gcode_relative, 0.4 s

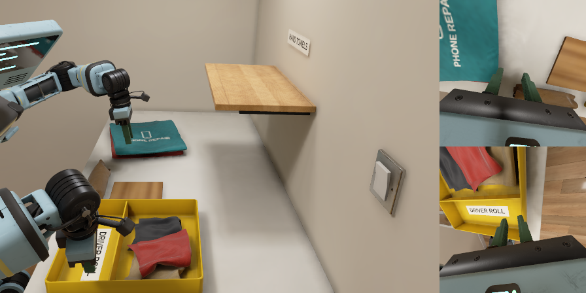R 504 -340 108, 0 35 -94, 10 -93 -35, 21. L 519 311 110, 17 1 -99, 0 -100 -1, 40. Base. Camera 668 -1016 661, 12 91 -40, 99 -11 5

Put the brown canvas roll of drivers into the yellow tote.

T1 G91 G1 X-0.2 Y1.3 Z0.2
T2 G91 G1 X-0.5 Y-0.3 Z0.4 A0.0 B0.0 C0.0 S43.3
M100 (base) 0.1 0.0 0.0
